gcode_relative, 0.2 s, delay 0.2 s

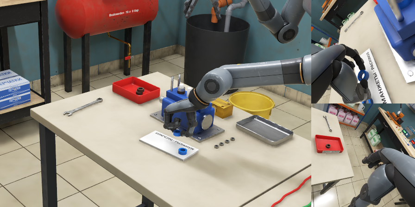R 480 -174 263, 0 0 -100, 100 0 0, 96, tips 17 -13 122, 29 106 123, 6 107 125, -18 107 121. L 568 375 42, 7 12 -99, -86 51 0, 10, tips 17 -27 107, 26 -64 109, 6 -44 68, -13 -41 61. Base. Camera 634 1745 787, 0 -90 -43, -100 -3 5

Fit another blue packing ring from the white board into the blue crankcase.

T2 G91 G1 X-5.0 Y-26.0 Z32.1 A-0.1 B-0.1 C-13.8 S6.9
T2 M100 (index) 0.0 0.5 -1.2
